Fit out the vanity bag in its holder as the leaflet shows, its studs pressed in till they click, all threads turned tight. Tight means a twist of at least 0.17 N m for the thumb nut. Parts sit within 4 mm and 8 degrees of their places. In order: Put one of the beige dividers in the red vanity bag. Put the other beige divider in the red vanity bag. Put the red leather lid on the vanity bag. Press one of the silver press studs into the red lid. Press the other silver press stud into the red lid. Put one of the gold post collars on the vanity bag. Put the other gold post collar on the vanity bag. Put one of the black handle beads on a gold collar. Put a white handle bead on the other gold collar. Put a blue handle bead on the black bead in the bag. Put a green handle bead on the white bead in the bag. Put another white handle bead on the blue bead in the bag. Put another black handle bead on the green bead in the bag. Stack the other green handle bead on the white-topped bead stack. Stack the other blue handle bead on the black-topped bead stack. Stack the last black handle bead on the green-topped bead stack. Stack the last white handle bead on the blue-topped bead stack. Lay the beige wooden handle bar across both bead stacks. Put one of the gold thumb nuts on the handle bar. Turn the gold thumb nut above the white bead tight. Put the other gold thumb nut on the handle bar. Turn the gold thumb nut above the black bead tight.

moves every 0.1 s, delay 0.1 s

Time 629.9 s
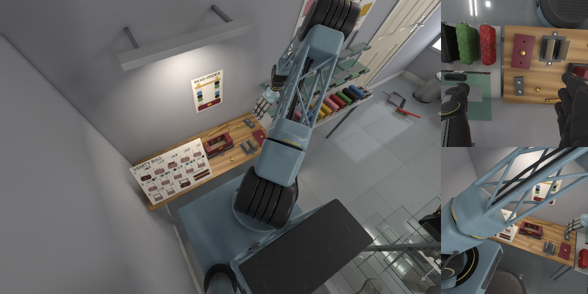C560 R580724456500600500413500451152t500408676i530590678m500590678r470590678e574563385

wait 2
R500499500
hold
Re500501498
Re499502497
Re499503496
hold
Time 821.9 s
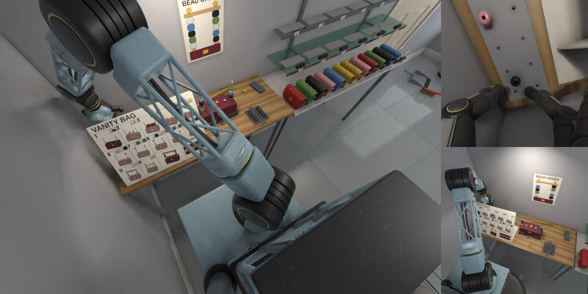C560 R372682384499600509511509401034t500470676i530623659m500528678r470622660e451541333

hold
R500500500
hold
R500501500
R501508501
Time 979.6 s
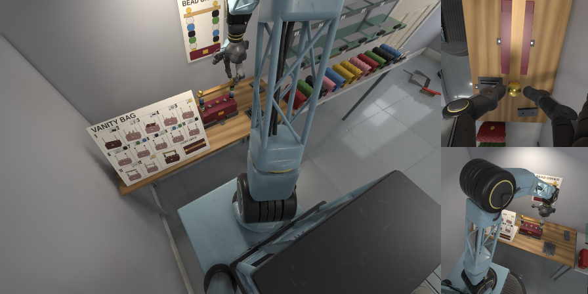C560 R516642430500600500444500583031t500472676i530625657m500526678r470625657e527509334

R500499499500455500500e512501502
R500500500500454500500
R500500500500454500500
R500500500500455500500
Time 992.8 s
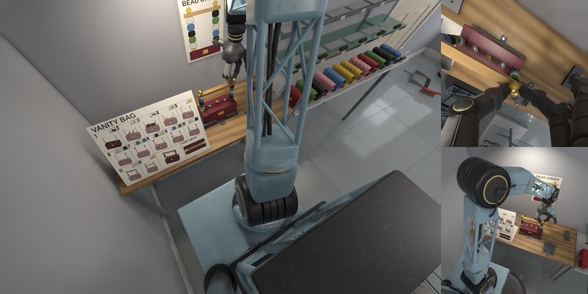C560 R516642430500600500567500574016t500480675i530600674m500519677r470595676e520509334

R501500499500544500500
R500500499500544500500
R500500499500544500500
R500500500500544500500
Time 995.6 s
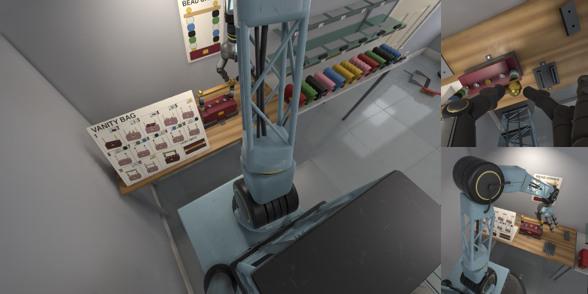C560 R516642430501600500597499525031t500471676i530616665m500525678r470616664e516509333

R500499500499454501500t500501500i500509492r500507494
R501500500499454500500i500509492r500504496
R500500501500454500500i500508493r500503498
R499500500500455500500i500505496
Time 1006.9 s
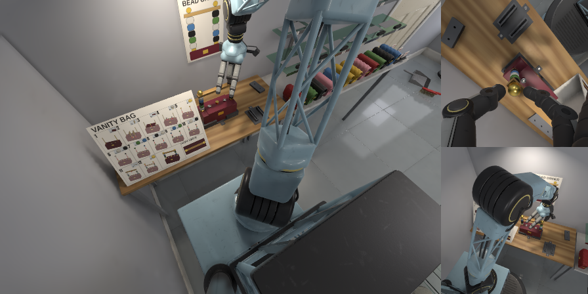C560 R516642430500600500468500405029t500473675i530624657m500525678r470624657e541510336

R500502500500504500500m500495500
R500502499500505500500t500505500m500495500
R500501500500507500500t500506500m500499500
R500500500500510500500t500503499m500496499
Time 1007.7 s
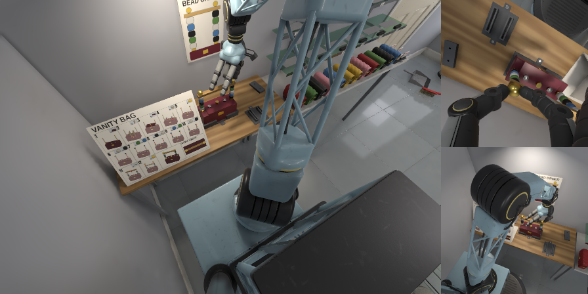C560 R515642430500600500430500429016t500479676i530619662m500518678r470619662e538510336

R500500500500545500500t500528487i500492506m500460478r500492506
R500500500500546500500t500527487i500492506r500492506
R500500501500546500500i500492505r500492505
R500500501500546500500i500493505m500459477r500492505
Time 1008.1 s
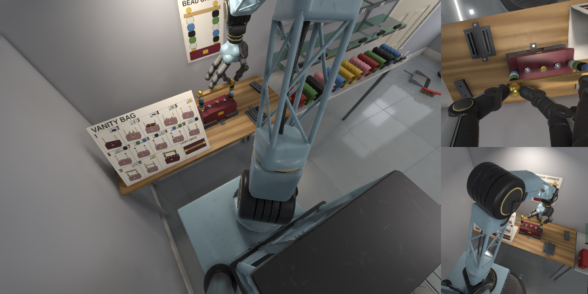C560 R516642430500600500401500487016t500479675i530610669m500518677r470610669e534509336

R500500501500546499500i500496502r500492505
R500500500500546499500i500496502r500492504
R500500500500545500500i500499500r500494503
R500500500501545500500i500496502r500496502
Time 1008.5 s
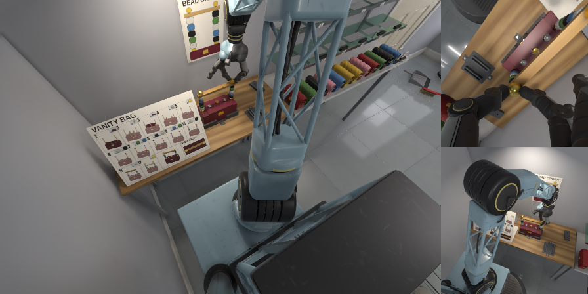C560 R516643430500600500414500552016t500479675i530604672m500518677r470600674e530509335

R501500500500546499500i500495502r500495502
R501500500500546499500
R500500501500546500500i500495502
R500500500500546500500i500495502r500498501
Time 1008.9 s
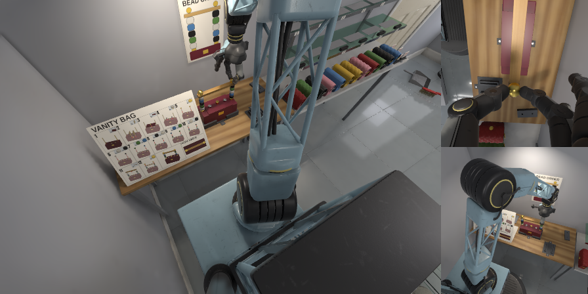C560 R516643430500600500458500591016t500479675i530599674m500518677r470596676e527509335

R500500500500546500500
R501500500500546500500
R501500500500546500500
R501500500500546500500
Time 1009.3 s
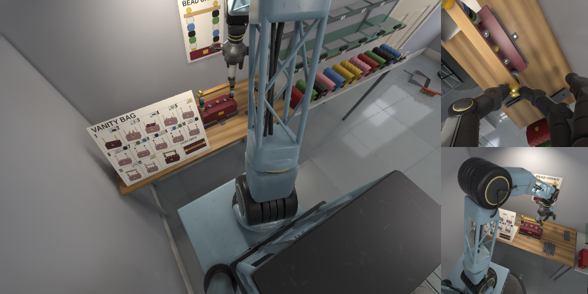C560 R516643430500600500532500595016t500479675i530595676m500518677r470594676e522509334

R500500499500545499500
R500500499500545500500
R500500499500545500500
R500500499500539500500
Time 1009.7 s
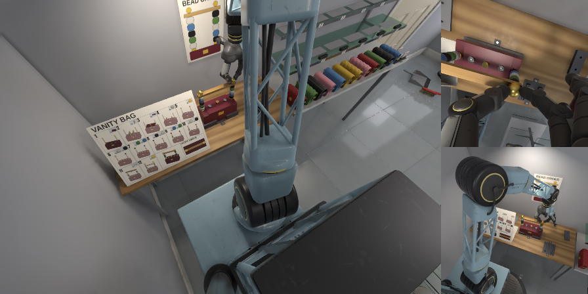C560 R516643430500600500583500555016t500479675i530595676m500518677r470594676e518509334

R500500499500531500500
R500500499500527500500e498501500
R500500499500526500500
R500500500500527500500
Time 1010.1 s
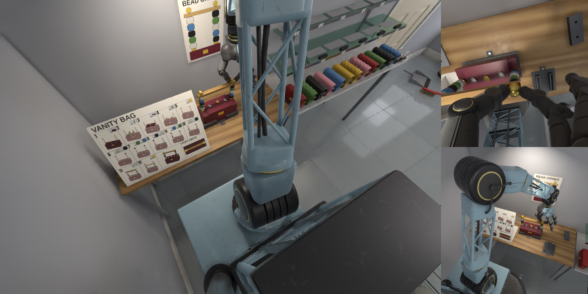C560 R516642430500600500598500520016t500479675i530595676m500518677r470594676e516510333

R500500500500527500500
R500500499500526500500
R500500499500526500500
R500500499500527500500
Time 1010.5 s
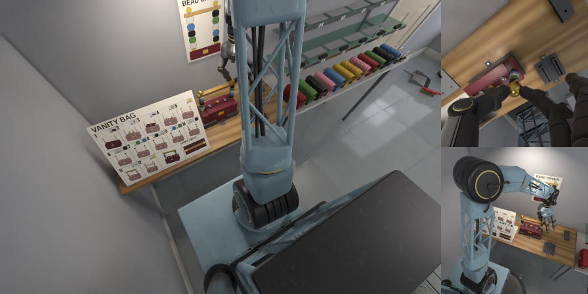C560 R516642430500600500598500481016t500479675i530595676m500518677r470594676e514510333

R500500500500527500500
R500500499500527500500
R500500499500527500500
R499500499500527500500
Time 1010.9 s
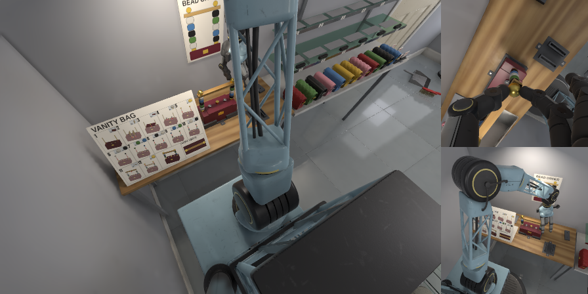C560 R516643430500600500580500440016t500479675i530595676m500518677r470594676e510510333

R499500500500526500500
R499500500500526500500
R500500499500525500500
R500499499500516500500
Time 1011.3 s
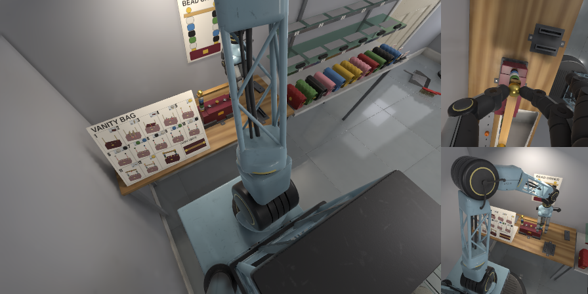C560 R516643430500600500556500417016t500479675i530595676m500518677r470594676e508511333

R500500499500506500500
R500500500
hold
hold
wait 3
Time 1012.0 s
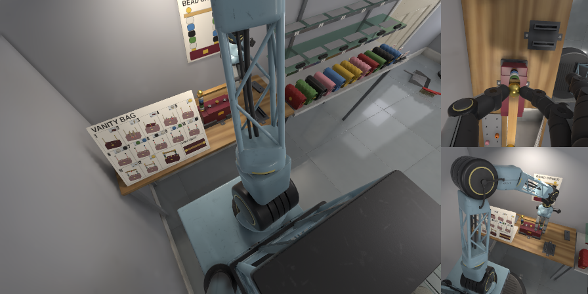C560 R516643430500600500548500412016t500479675i530595676m500518677r470594676e506511333

R500500499500500500500t500526488m500461479
R500500499500498500500t500513495m500480492
R500499500500494500500t500499500m500499500
R500499500500487500500m500501500
R500499500500479500500
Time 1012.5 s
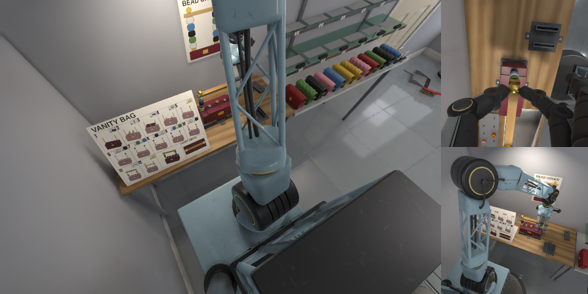C560 R516642430500600500554500416019t500477676i530595676m500519678r470594676e507511333

R500500500500473500500t500500499
R501500500500469500500t500499500m500501500
R500500500500468500500t500495500i500504498m500505500r500504498
R501500500500470500500t500494500i500515492m500506500r500516491
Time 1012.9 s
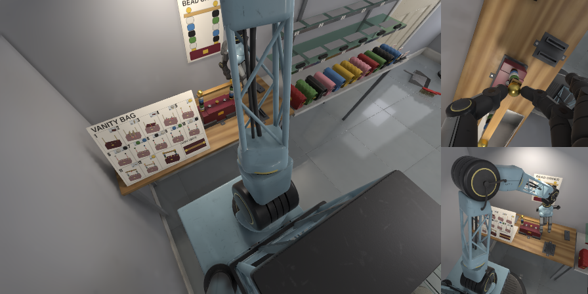C560 R516642430501600500586500449023t500475676i530595676m500522678r470595676e510510333

R500503500500481500500t500494500i500517491r500520489
R500505500t500498500i500516490m500502500r500520488
R500503500500499500500i500515490r500515489
R500501500t500501500i500513490r500510492
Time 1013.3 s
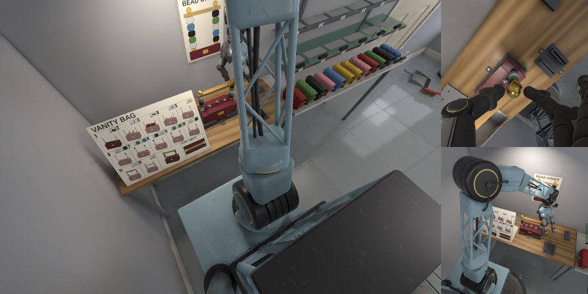C560 R516644430501600500593499464032t500471676i530613666m500526678r470616664e511510334

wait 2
Ri500504496r500503497
Rt500501500i500504496m500498500r500502498
Rt500505500m500495500
R500500500500501500500
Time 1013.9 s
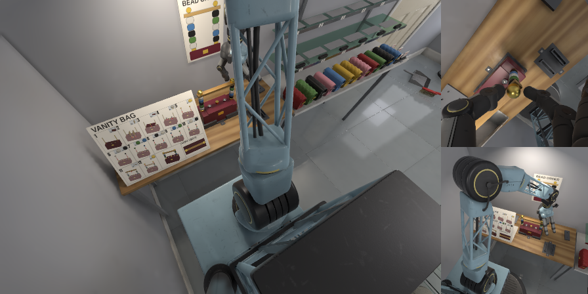C560 R516644430501600500593500464030t500472676i530621661m500525678r470622659e511510334

R499499500500502500500t500505500m500495500
R499499500500504500500t500499500m500495500
R500500500500506500500t500499500m500495500
R500500500500508500500t500512496i500503498m500481493r500501499
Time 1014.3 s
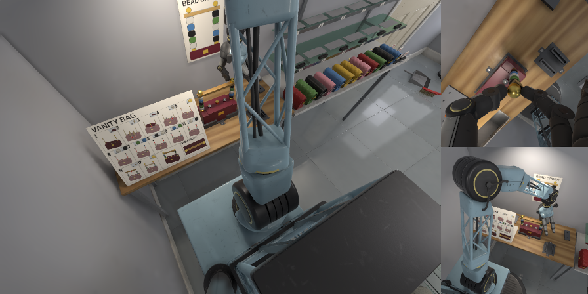C560 R516643430501600500592500460023t500475676i530620661m500521679r470622659e511510334

R500500500500510500500t500526489i500499500m500464481r500497502
R499500500500512500500t500535482i500495504m500452468r500494505
R499500500500512500500i500492506r500492506
R500499500500512500500t500534483i500492506m500451468r500494504
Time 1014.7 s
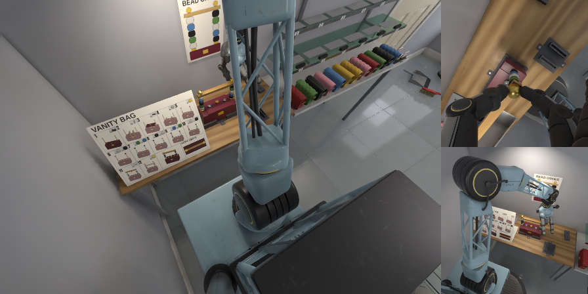C560 R516644430501600500586500449018t500477675i530619662m500518678r470617664e510511334

R500499499500512500500t500533484i500492506r500496503
R499499499500512500500i500492505r500499501
R499499500500509500500i500492505
R500499500500506500500i500493504
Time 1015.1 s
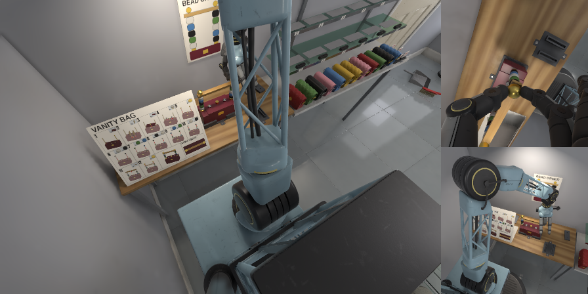C560 R516644430501600500576500435017t500478675i530610669m500519678r470608670e509511334

R500500500500504500500i500493504
R500499499500504500500
R499499499500505500500i500495502r500499500
R499499499500505500500
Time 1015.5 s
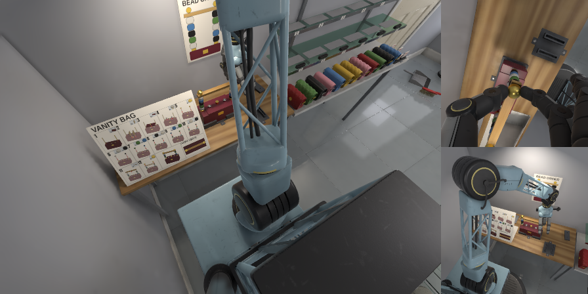C560 R516644430501600500571500430017t500478675i530601674m500518678r470609670e508511333

R499499500500504500500i500497501r500499500
R500500500500504500500i500496502r500495503
R500500500500505501500r500493504
R499499499500505501500
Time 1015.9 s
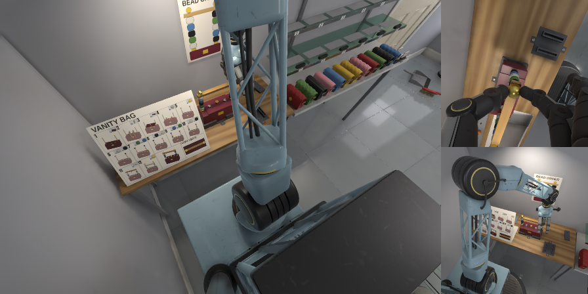C560 R516644430501600500567500426017t500478675i530596676m500519678r470605672e507511334

R499499499500505500500
R499499500500504500500r500497501
R500500500500504500500
R500500500500505500500
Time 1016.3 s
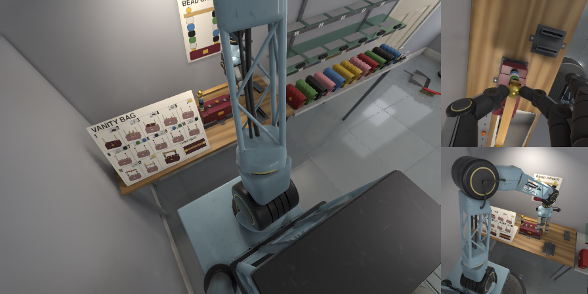C560 R516644430500600500563500422017t500478675i530594677m500519678r470599675e507511334

R500499500500505500500r500497501
R500499500500505500500
R500499500500505500500
R499499500500505500500
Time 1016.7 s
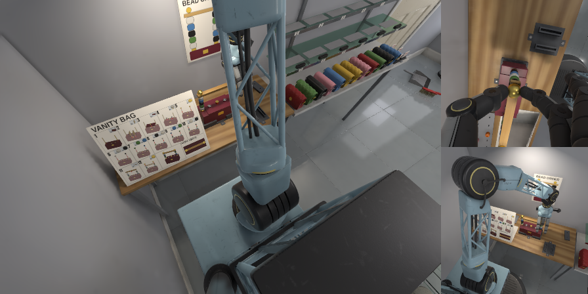C560 R516644430500600500558500419017t500478675i530594677m500519678r470596676e507511334

R499500500500507500500
R500500500500510500500
R500499500500512500500
R500499500500513500500
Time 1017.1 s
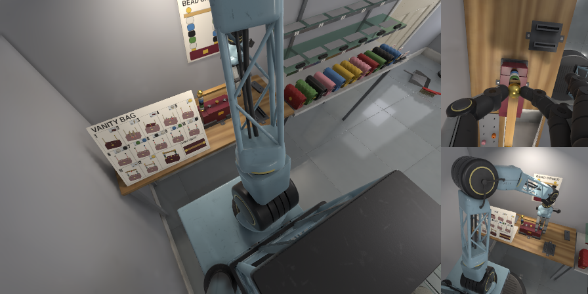C560 R516644430500600500550500414017t500478675i530594677m500519678r470596676e506511334

R500500500500513500500
R500500500500513500500
R500499500500513500500
R500499500500512500500
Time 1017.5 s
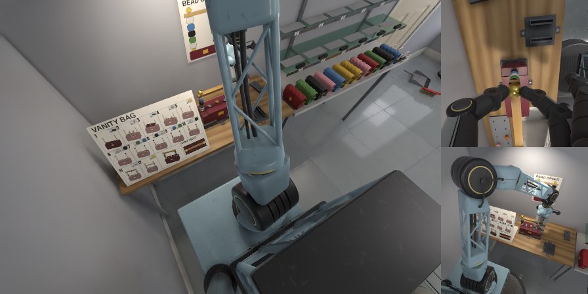C560 R516644430500600500534500406017t500478675i530594677m500519678r470596676e504512333

R500500500500496500500
hold
hold
hold
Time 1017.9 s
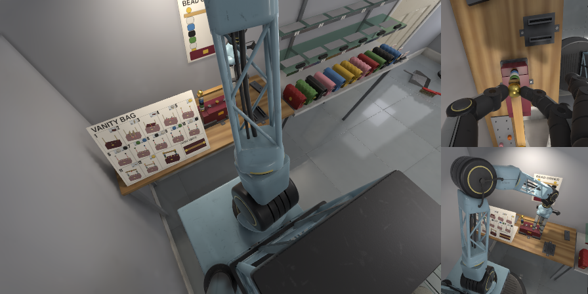C560 R515644430500600500533501406017t500478675i530594677m500519678r470596676e504512333

hold
R500500500500506500500
R500500500500510500500
R500500499500508500500
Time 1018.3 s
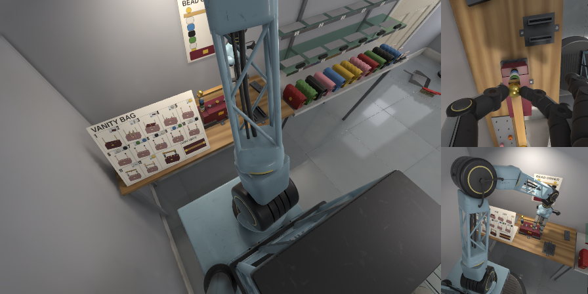C560 R515644430500600501528501404017t500478675i530594677m500519678r470596676e504512333

hold
hold
hold
hold
hold
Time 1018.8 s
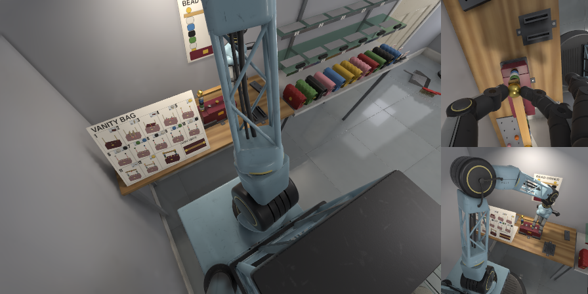C560 R516644430500600501524501403017t500478675i530594677m500519678r470596676e503512333

hold
R500501500
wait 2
R500500500t500517493m500472487
Rt500499500m500499500
R500499500m500500501
Rm500501500
R500499500t500500499
R500496500t500499500m500500499
R500488500t500496500i500502499m500504499r500502499
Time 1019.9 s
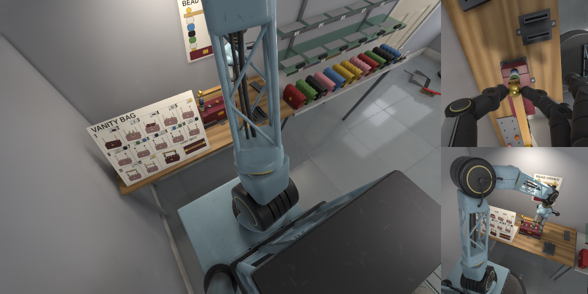C560 R516643430500600501523501403023t500476675i530594677m500522679r470596676e503512333

R500480499t500490500i500516491m500510499r500515492
R501473493t500487501i500520488m500513500r500520489
R502468485t500488501i500520488m500511500r500519488
R504462475t500493501i500515490r500514490
